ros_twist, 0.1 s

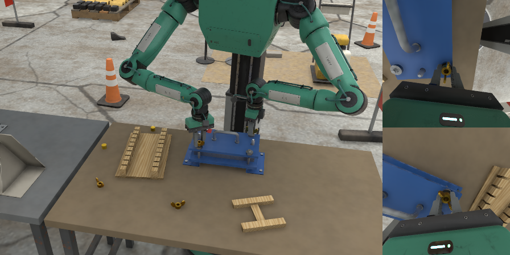R 400 -27 967, 2 1 -100, 75 -66 0, 21. L 217 143 971, 0 -1 -100, -100 -2 0, 23. Base. Camera 1626 506 1879, -77 -36 -53, -43 90 1

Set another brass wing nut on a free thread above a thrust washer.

right_twist: {linear: {x: 0.000, y: 0.000, z: 0.000}, angular: {x: 0.00, y: 0.00, z: 0.00}}
right_gripper: {position: 0.059}
left_twist: {linear: {x: 0.000, y: 0.000, z: 0.000}, angular: {x: 0.00, y: 0.00, z: 0.00}}
left_gripper: {position: 0.060}
cmd_vel: {linear: {x: 0.000, y: 0.000}, angular: {z: 0.00}}
